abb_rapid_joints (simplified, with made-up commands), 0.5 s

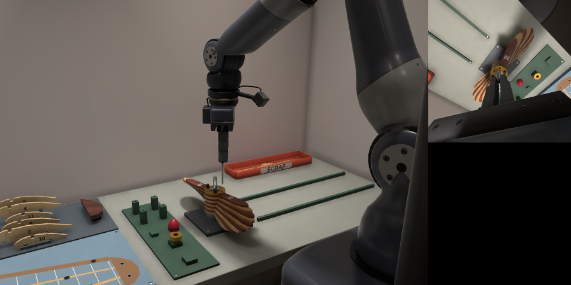R joints -13 29 95 0 56 -43, 465 91 170, 0 0 -100, -82 57 0, 7. Torso joints 519. Base. Camera -277 539 476, 83 -47 -30, -50 -87 0
MoveAbsJ [-12.6,29.4,94.6,0.1,55.9,-42.5], v10, fine, tool0;
g_MoveTo 6.8;
Set_torso [519.2];
Set_base [0.0,0.0,0.0];

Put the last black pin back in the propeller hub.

MoveAbsJ [-12.7,30.7,95.1,0.1,53.9,-42.4], v30, fine, tool0;
g_MoveTo 6.4;
Set_base [0.1,-0.1,0.0];
